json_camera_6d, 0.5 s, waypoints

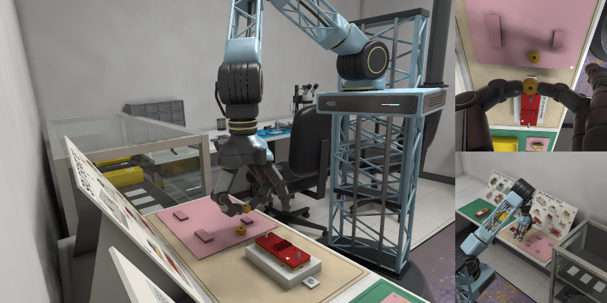R 42 132 635, 6 97 24, 82 -18 54, 20, tips 0 -24 157, 30 96 176, 0 19 160, -30 95 176. Camera 357, -6 -97 -24
{"arm": {"position": [0.042, 0.132, 0.635], "rotation": [-0.565, -0.166, 0.808, 0.823, -0.180, 0.538], "gripper": 0.020, "thumb": [0.000, -0.024, 0.157], "index": [0.030, 0.096, 0.176], "middle": [0.000, 0.019, 0.160], "ring": [-0.030, 0.095, 0.176]}}

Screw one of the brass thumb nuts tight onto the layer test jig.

{"arm": {"position": [0.107, 0.150, 0.545], "rotation": [-0.760, -0.111, 0.641, 0.648, -0.215, 0.731], "gripper": 0.005, "thumb": [0.000, -0.019, 0.155], "index": [0.030, 0.095, 0.176], "middle": [0.000, 0.010, 0.156], "ring": [-0.030, 0.095, 0.176]}}
